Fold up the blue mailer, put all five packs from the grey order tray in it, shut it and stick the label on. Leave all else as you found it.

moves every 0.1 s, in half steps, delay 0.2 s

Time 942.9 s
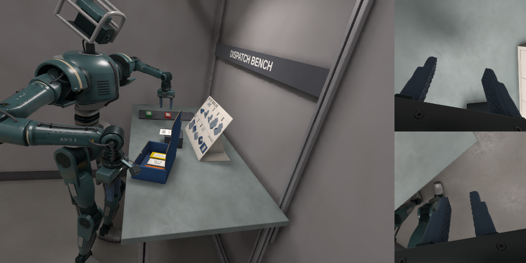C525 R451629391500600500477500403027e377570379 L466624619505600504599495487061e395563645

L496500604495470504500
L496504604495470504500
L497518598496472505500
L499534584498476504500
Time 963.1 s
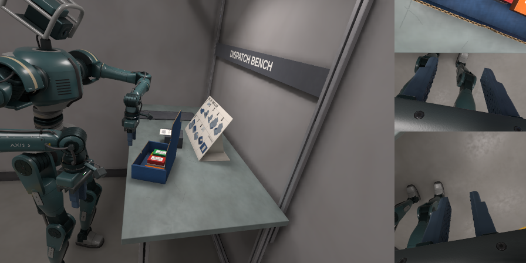C525 R428629381500600500489500401027e356570361 L438633491501600500501500400057e434571566

hold
hold
hold
hold
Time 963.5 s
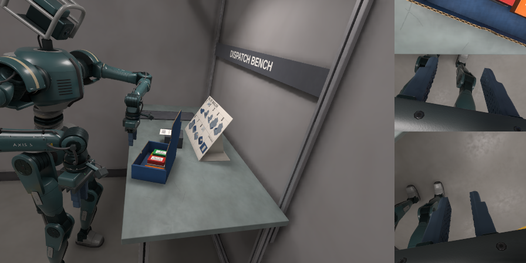C525 R428629381500600500489500401027e356570361 L439633491500600500501500400057e435571566

R513496510504492495514 L514496512503512490460
R525494519507482492500 L527492522507526482460
R529492525508478491500 L532492526509532478460
R532492526509478488500 L532494526509532478460
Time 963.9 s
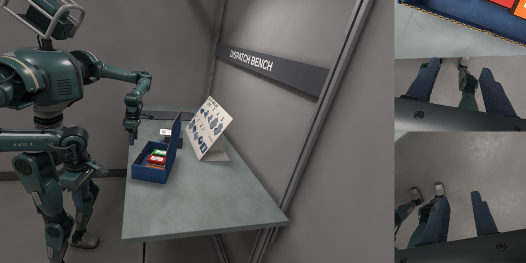C525 R431628383503600503496503400038e357571362 L442632494507600502492503400044e435569567

R532492526509478488500 L534492525509530478465
R531492527509478488500 L534490525509530478500
R532492526509478488500 L533490523506530478500
R531490524509478488500 L531490524506530478500
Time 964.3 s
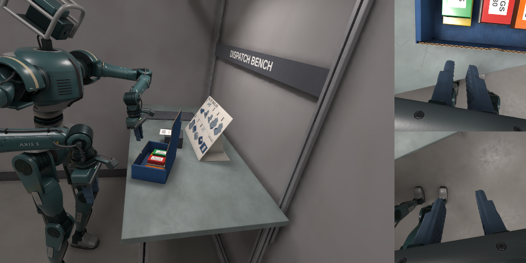C525 R439626389511599511515509402041e360573362 L450630500526596505468513406004e434565571

R531490527510478490500 L531490524509530478500
R531492527510478490500 L533490523509530478500e494476522
R531492524507480490500e511510504 L531490521509530478500e492480526
R529492525507480490500e518506507 L531490521509530478500e490486530
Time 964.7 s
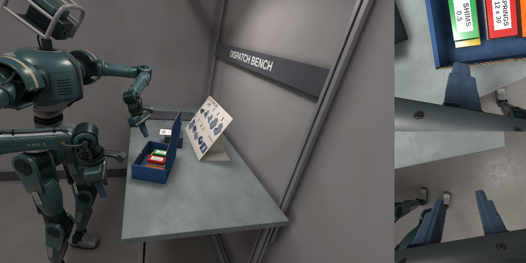C525 R445625394516597519530513405041e364575363 L456628504541591502453523415000e433561576

R531490527509478488500 L531490521507532480500
R531492527510478490500 L533490523507532480500
R531492527510478490500 L531488521507530477500
R531490527509478488500 L530490520507530477500
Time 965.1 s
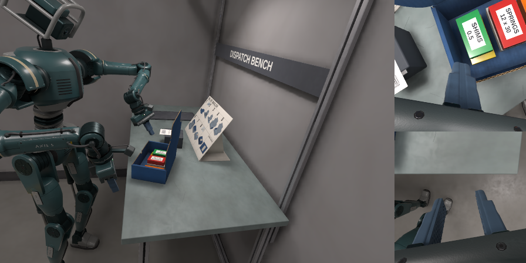C525 R452622401520594529547516413041e368577365 L464625509556583495438539432000e430559583

R529490525509478488500 L529490521509530478500
R528490527509478488500 L530488523507530480500
R528492527509478488500 L530488520507530480500
R529490528509478488500 L529488518507530477500
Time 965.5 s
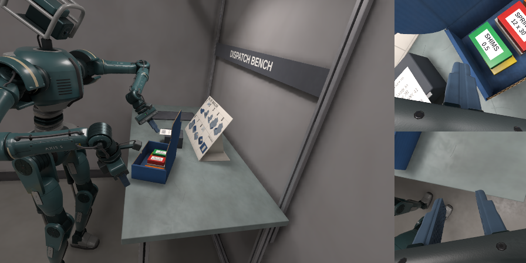C525 R458621405522590537561516422041e373579367 L470623513566574487432551447000e426558591

R529490525507478490500 L527490519507530477500e475494537
R529490525507478490500 L529490521507530480500
R528490527510478490500 L530488520507530480500
R528490527510478490500 L527488519509532478500
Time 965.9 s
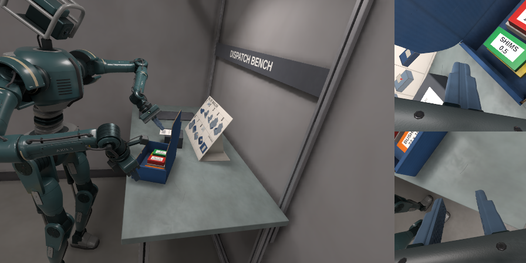C525 R464618411523586546574515435041e379582370 L476621518573564475432565466000e421557599

R528490527509478488500 L526490521509532478500
R528490527509480488500 L527488519506530478500
R528490527509480488500 L527490519506530478500
R529490525509478488500 L526490521507530480500
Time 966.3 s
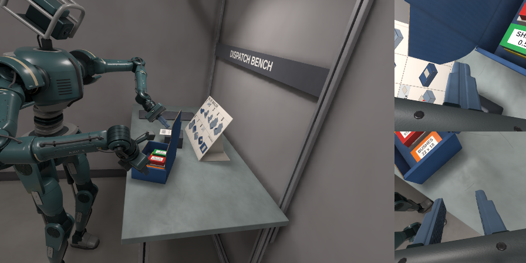C525 R471616418521580556586512450041e385584375 L483618522575552459439579488000e414557606

R529490525507478490500 L525488519507530480500
R528490527508478491500 L526488518507530477500
R525490526510478490500 L526490518507530477500
R527490525509478488500 L525490519507532480500
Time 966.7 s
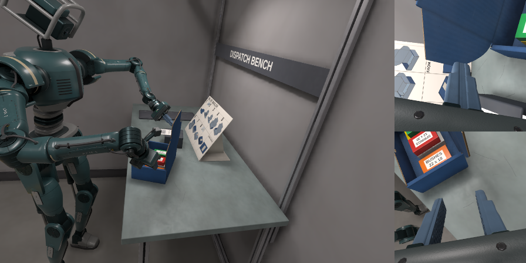C525 R477614423517575564594507466041e393585380 L488616526572542445453588506000e409560611

R527490525509478488500 L523488517507532480500
R527490525509480488500 L522488519506530478500
R527490525507480490500 L523490520507530477500
R524490522507482492500 L521492521507528480500
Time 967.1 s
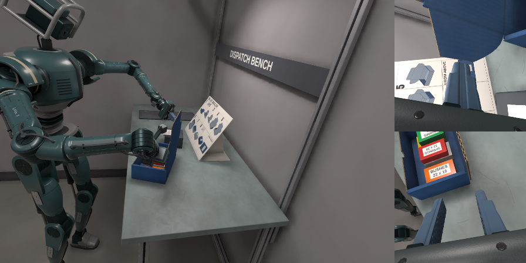C525 R482612428513569571598500482041e400585387 L493613530564535431470593520000e405567614

R514494515504488495500 L514494512503518488500
L504498502
hold
hold
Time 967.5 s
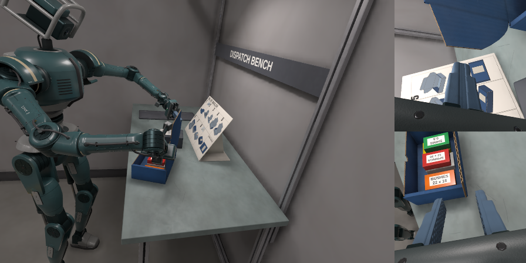C525 R485610431509567573599497490041e405583392 L496613533559532425480595525000e404573614

hold
hold
R502500499
R503500498
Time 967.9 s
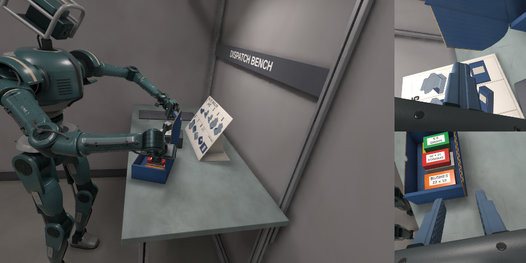C525 R485611431510567573599497489041e405583392 L496613533559532426480595525000e404573614

hold
hold
hold
R504512515500502500496 L515506481
R507526530502504499500 L531514464500498500500
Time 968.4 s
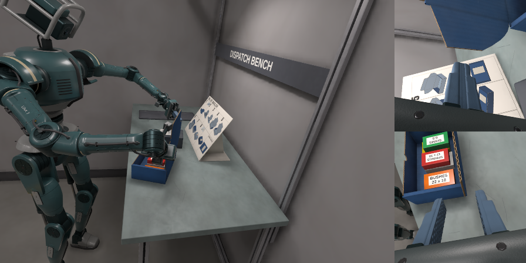C525 R485611431510567573599497489041e406583393 L496612533559532426480595525000e404573614

R509538538 L536520455
R507540540 L530520457
R505534536 L515514464
R503524528e504506509 L503508475
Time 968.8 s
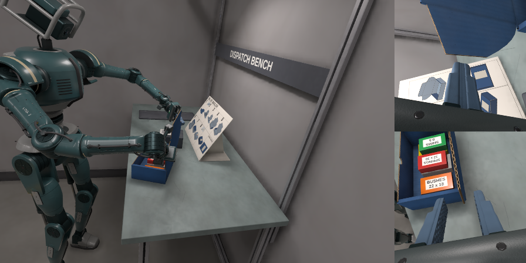C525 R487616437511567574599497488037e406587396 L502615525559532426480595524000e411577606

R501512514 L499502488
hold
hold
hold
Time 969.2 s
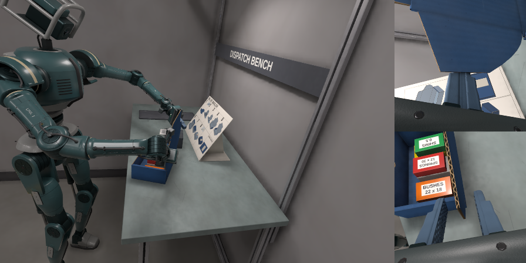C525 R488621442511567574599497487037e406588397 L503617521560532426480595524000e413577605

hold
R500500500500500500494
L499500496
R500500500500500500494
R500500500500500500494
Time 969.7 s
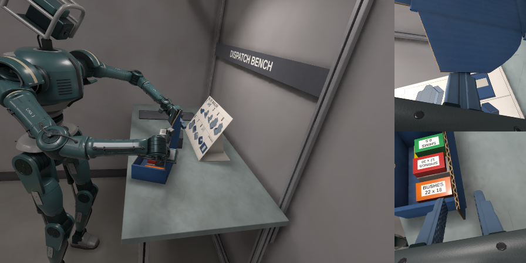C525 R488621442511567574599497487031e406588397 L503617521560532426480595524000e413577605

R502500499500500500494
R502500499500500500494
R499500498500500500494
R499500498500500500494
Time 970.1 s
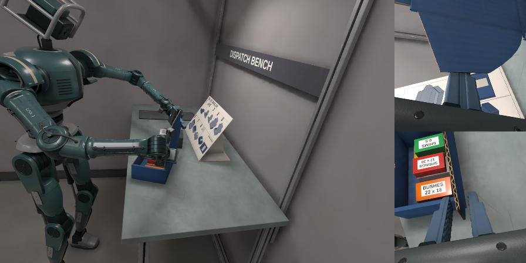C525 R488621442511567574599497487019e407588397 L503617521560532426480595524000e413577605

R500500500500500500494
R500500500500500500496
R500500500500500500497
R499502498500500500497
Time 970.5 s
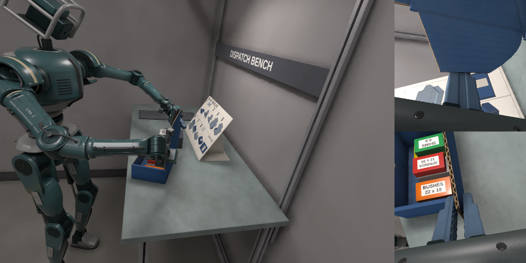C525 R488621442511567574599497487007e407588397 L503617521560532426480595524000e413577605

R499502498500502500500 L498500497
R497502500500516500500 L491500494502494499500
R493502500500528500500 L482500493502488499500
R491504502500534500497 L476500491500488500500
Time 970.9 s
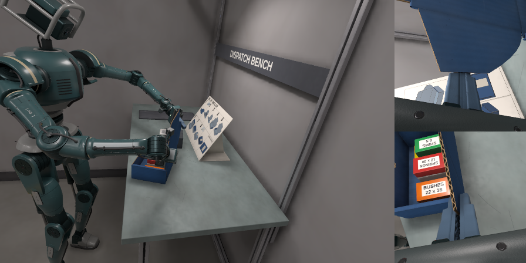C525 R487621442514567573599498483003e405589395 L502617521561532428480595524000e413577605

R492504503500538500500 L477502490498488501500
R494504505500538500500 L480502487500488500500
R492504506500536500504 L482502486500488500500
R493504508500536500500 L484502485498488501500
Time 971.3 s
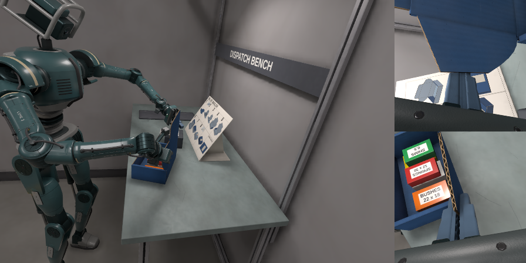C525 R485620443532567567591499458002e395593387 L498617521569531434478595522000e411574608

R493504508500536500500 L484502485498488501500
R494504509500536500500e477496480 L484502482501488502500e512486493
R494506509500536500500 L485502484501486502500e514488489
R494506509499536498500 L487502482500486500500e513492490
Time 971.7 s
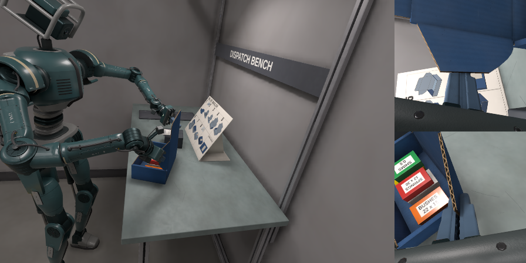C525 R483620444546567558579500438003e389593382 L495617520574531441476595519000e411573608

R496504511499536498500 L488502481500488500500e513500488
R497504510500536500500 L491502482500488500500
R497504510500534500500 L491502482500486500500
R498504511499534498500 L491502482500486500500
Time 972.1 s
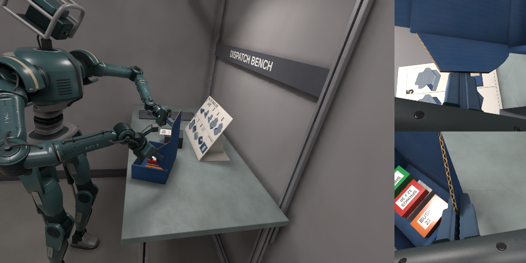C525 R481620445560567544559500419003e386594380 L492617518580531448474595517000e413572606

R500504510497536500500 L493500480500486500500
R500502510498536501500 L495494481500486500500
R501502512499536498500 L498486481501486502500
R503502510499536498500 L498486484500486500500
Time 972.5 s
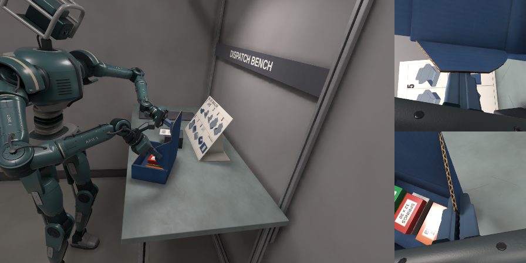C525 R480620448569568525533501406003e388598384 L489617515586531458473595514000e416574603

R503502510499536498500 L499492486500486500500
R503502510497536500500 L499498486500488500500
R503500510497536500500 L498498487500488500500
R503500510497536500500 L499500486
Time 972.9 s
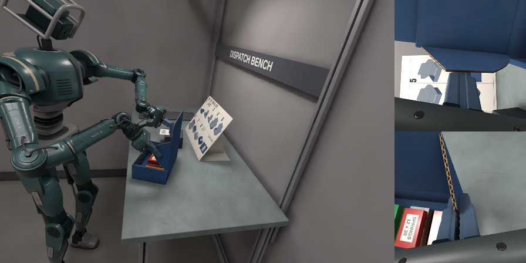C525 R480620450573568508510501400003e393603393 L489615513589531467471595511000e419574598

R504500509498532497500e527508542 L498500487
R496504505496520485500 L487504492501504504500
R487510502495508471500 L478508497503508510500e496484511
R480514500495502464500 L472512499502512513500e492478516
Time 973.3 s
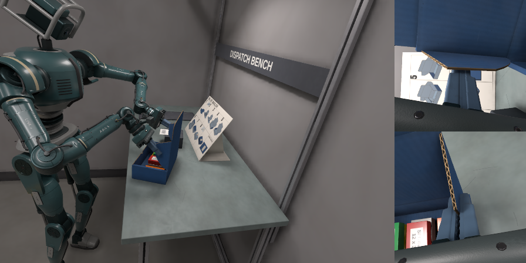C525 R480621453573568490485501401003e397606400 L489615510590531470470595510000e421575596

R480518500495500464500 L470514500504514515500
R483520501495500464500 L470518500506516515500
R483522501495500464500 L473520501506516515500
R484524499496500465500 L476522498506514515500
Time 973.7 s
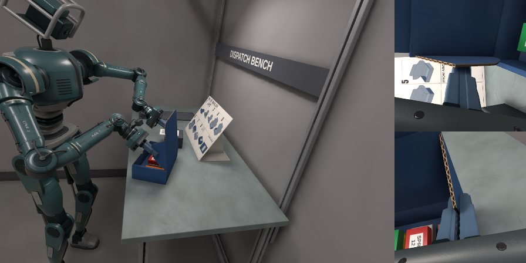C525 R475623453588546487484502401003e387612397 L482618511584541464463591516000e419570600

R486526501496500468500 L479522499508514514500
R487524500497500472500 L483522501507512512500
R490522500497500477500 L487518500504510509500
R497516500499500488500 L494512499502506506500
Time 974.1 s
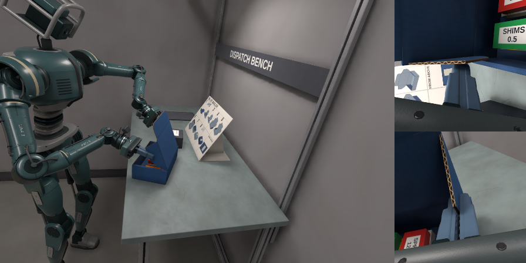C525 R472627454597520486485503401003e379617397 L477622511575551458455586525000e417567602

R500510500500502497500
R502508499
hold
L502502499
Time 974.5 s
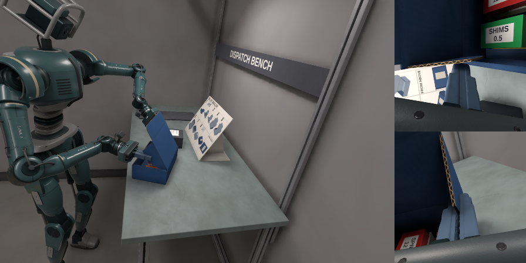C525 R470629454598511485485503401002e378619398 L475624511572554456453584528000e417567603

R499514498501500504500 L499508498
R497518500500500507500e504498495 L494514499
R497518500502500509500 L494512499
hold
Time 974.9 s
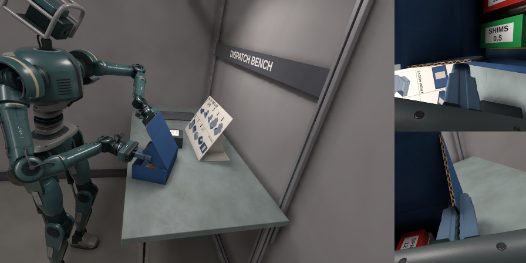C525 R470629454598512485485503401003e378619398 L475625512572554456454584528000e417568603

hold
L507480512501494502540
R503510498 L515452526502488503540
L523422530502480503540
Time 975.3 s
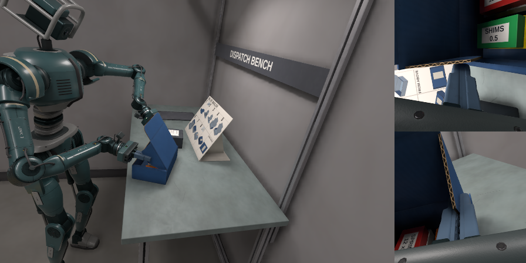C525 R470630454598513485485503401003e378619397 L474625512572555457453584528000e416567603

L526408528502474503538e502440499
L526404508502468506500
L521406484503464508500
L515414461503466508500
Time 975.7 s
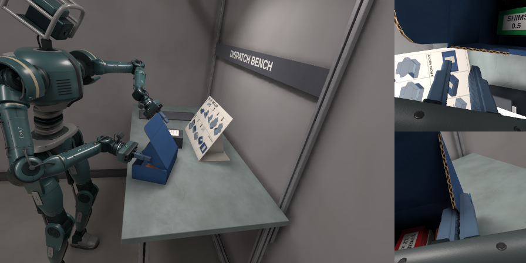C525 R470630454598513485485503401002e378618397 L479605518577557472446582519037e417555603

L508426441502470506500
L494458419501480504500e551464401
L483490405e544478399
L483504412
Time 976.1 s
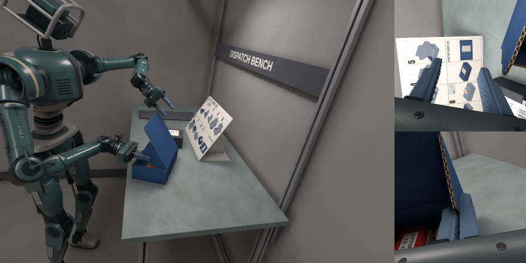C525 R470630454598513485485503401002e378618397 L480591505578562490439579508048e428546585

L484508432
L469520466501500504500
L454532492500500507500
L455538504501500512500
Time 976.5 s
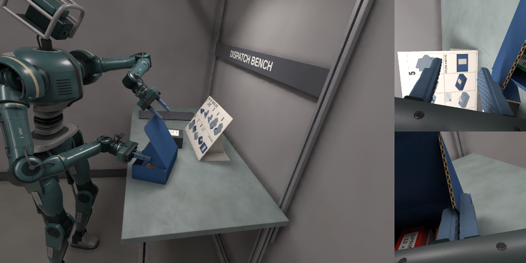C525 R470630454598513486485503401003e378618397 L475592491577563491438578508048e433546570

L468542504502500519500
L481548502504500525500
L491556502503502528500
L504560499503502528500e503518498
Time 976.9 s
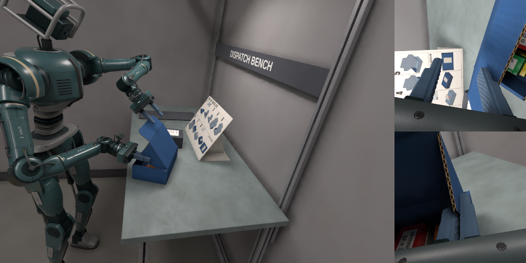C525 R469632454598514486485503401003e378619397 L468600492570571492429570508047e434549570

L514556499504500525500
L519546498
L519542498499500506500
L514540499
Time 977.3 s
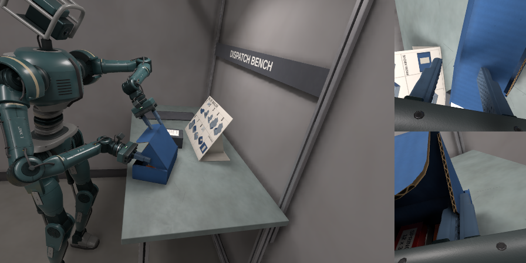C525 R469631454598515486485503401002e378619397 L470610491558581493419558510047e434552569

L513540500
L511530502
L508520501
hold
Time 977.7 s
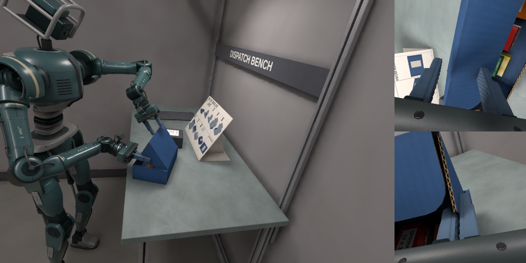C525 R470631454598516486485503401003e378618397 L471616491557582493418557510048e435556568

hold
hold
R503500498499502498522
hold
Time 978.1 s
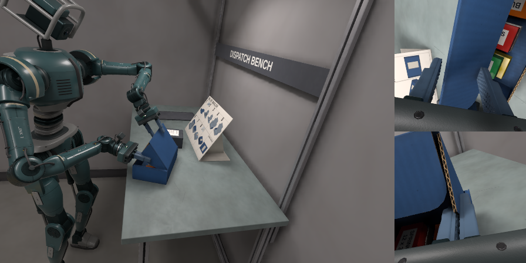C525 R470631454598516486485503401002e378618397 L472617491557582493418557510048e435557568

hold
hold
hold
hold
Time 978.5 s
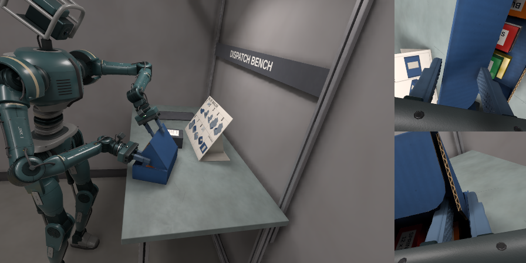C525 R470631454598515485485503401024e378619397 L472617491557582493418557510048e435557568

R488498501
R468496504
R452494506 L501506502500498497500
R443492508 L496512501501496494500
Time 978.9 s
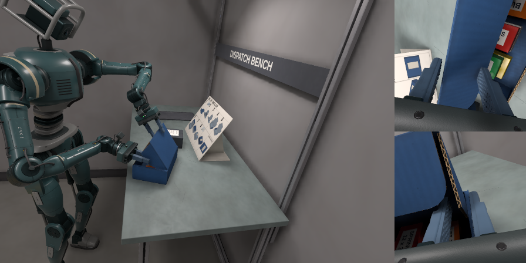C525 R465630454598515485485503401024e376619397 L472617491557582493419557510048e435557568

R445486494 L488522501500498493500
R451480469e471482459 L483532501499500488500
R465474454 L481540502500500490500
R478474451 L481544502500500493500
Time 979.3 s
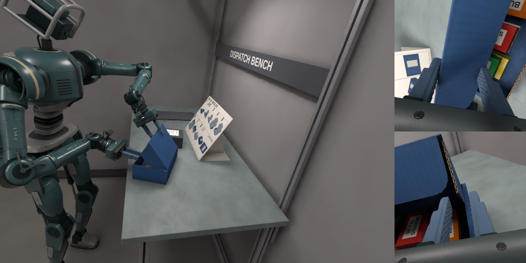C525 R455627452598515485485503401024e370618392 L469621491561579493422562509049e435559568

R489482466 L487546502499500496500
R496492485 L490544503499500496500
L492540503e500520493
R502502499 L495536504500500497500e500518493
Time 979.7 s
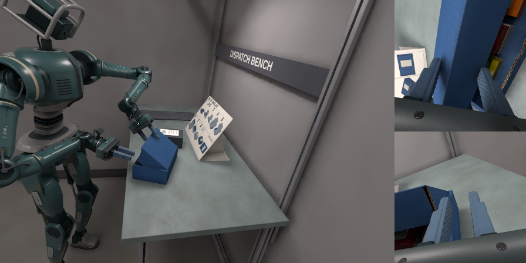C525 R451623445598515485485503401024e366614385 L465630492565575493425566508049e435565567

L498528501e500516493
L501520502e500508497
hold
L504506502500498500500
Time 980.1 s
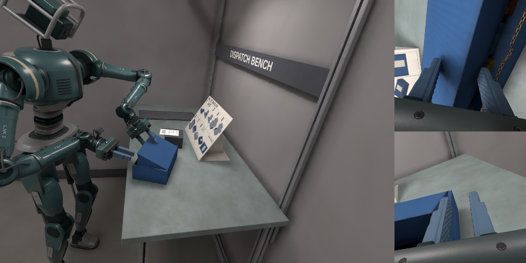C525 R451624445598515485485503401024e366614385 L464635492566574493426567508049e435567566

hold
hold
hold
L487502500501500514509
L469498499503502528500
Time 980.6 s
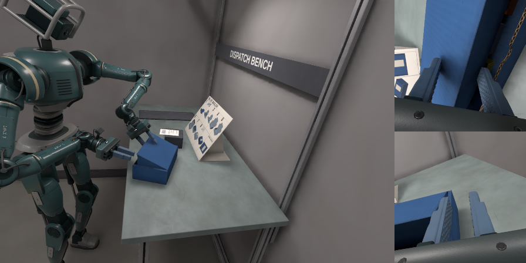C525 R452623445598515485485503401024e366614385 L464635492567574493426567508049e435567565

L459492496504502535500
L460492490504500535500
L468506491501500522500
L476522495501500504500
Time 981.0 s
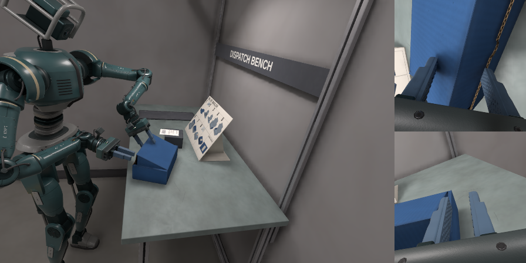C525 R452623445598515485485503401024e366614385 L458634491551586495415551510058e435565566

L483538498499500496500
L489544496500502493500
L496540498500502493500
R500500500 L499532498499500496500
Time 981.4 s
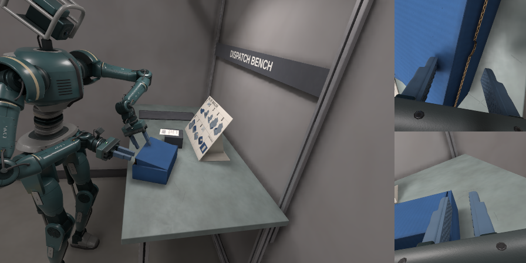C525 R452624445598515485485503401024e366614385 L454639490548587495413549509058e435569564

L500524500
L500514500e501500494
L500506500500500500500
hold
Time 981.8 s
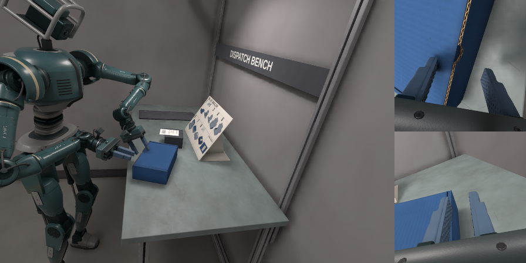C525 R452623445598515485485503401024e366614385 L453645490551586494415551510058e435572563

hold
L501482502500500500500
L502458509500500497500
L507442530500498487500
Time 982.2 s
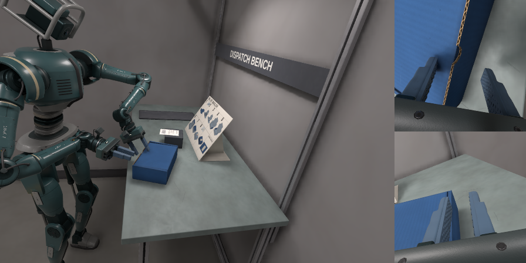C525 R452624445598515485485503401024e366614385 L453644490552586494415552509058e435571563

L510444553499494476500
L510464570500492467500
L511486577499492463500
L511500577501494462500e485510546
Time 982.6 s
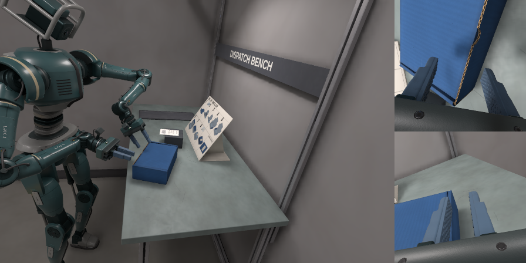C525 R452623445598515485485503401024e366614385 L455634498562578495422562507058e434566571

L509504578501494462500e484512542
L509504578499492463500e482518539
L509504578499492463500e474534548
L509504578499492463500e462550556
